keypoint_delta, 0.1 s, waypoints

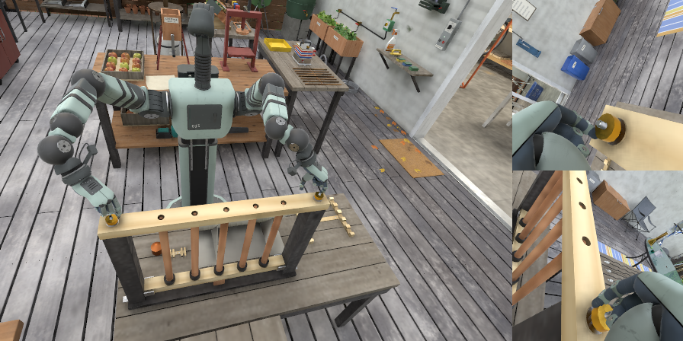R -314 653 474, 0 100 0, 90 0 -44, 36, tips 13 5 104, 15 71 106, 5 37 62, -8 34 55. L 289 653 633, 0 100 0, -99 0 17, 37, tips 13 -5 105, 10 -73 105, 5 -36 62, -8 -34 55. Base. Camera 1814, 10 68 73, 99 -15 0

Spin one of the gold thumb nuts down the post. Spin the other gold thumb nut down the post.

R499502483496500501504500496t500501500i497508499m500500500r500500499 L504502482495499503504499500t500500500i502496500m500500500r500500499 B500500500
